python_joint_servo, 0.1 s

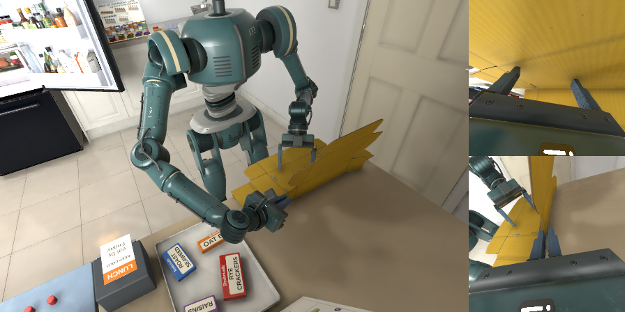R joints 51 34 -65 60 134 -75 85, 495 -100 931, -19 92 -35, 98 18 -8, 7. L joints 4 30 -41 125 20 -68 10, 368 61 879, 46 -42 -79, 67 75 -1, 101. Torso joints 474. Base. Camera 866 -446 1513, -69 36 -63, 52 85 -8
right.servo_j([0.886, 0.588, -1.126, 1.050, 2.332, -1.308, 1.482])
right.gripper.move(0.007)
left.servo_j([0.066, 0.518, -0.712, 2.188, 0.346, -1.195, 0.176])
left.gripper.move(0.101)
torso.move(0.474)
base.move(0.000, 0.000, 0.000)

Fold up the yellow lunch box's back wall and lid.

right.servo_j([0.923, 0.707, -1.185, 1.189, 2.273, -1.266, 1.494])
right.gripper.move(0.043)
left.servo_j([0.040, 0.525, -0.705, 2.213, 0.344, -1.164, 0.187])
left.gripper.move(0.066)
